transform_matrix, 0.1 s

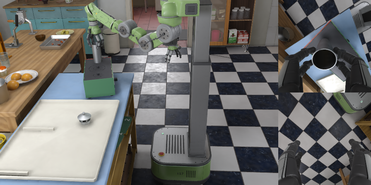R 65 -597 724, 0 0 -100, 69 72 0, 126, tips 18 -74 147, 18 74 147, -18 74 147, -18 -74 147. L 603 -95 1040, 1 0 -100, -85 52 -1, 45, tips 20 30 146, 18 -31 146, -18 -31 146, -18 30 146. Base. Camera 44 1835 1756, 12 -86 -49, -99 -11 -5
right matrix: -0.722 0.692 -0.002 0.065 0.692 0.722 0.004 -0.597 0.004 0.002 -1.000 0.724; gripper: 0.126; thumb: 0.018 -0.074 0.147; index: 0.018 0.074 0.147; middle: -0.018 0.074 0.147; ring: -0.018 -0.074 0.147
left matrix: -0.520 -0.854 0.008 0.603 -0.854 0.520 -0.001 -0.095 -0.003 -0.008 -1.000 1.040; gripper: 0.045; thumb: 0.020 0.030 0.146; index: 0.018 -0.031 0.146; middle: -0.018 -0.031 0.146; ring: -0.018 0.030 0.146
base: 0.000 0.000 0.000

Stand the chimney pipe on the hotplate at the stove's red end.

right matrix: -0.722 0.692 -0.002 0.065 0.692 0.722 0.005 -0.597 0.005 0.003 -1.000 0.724
left matrix: -0.521 -0.854 0.003 0.603 -0.854 0.521 0.000 -0.094 -0.001 -0.002 -1.000 1.038; gripper: 0.046; thumb: 0.019 0.031 0.146; index: 0.018 -0.032 0.146; middle: -0.018 -0.032 0.146
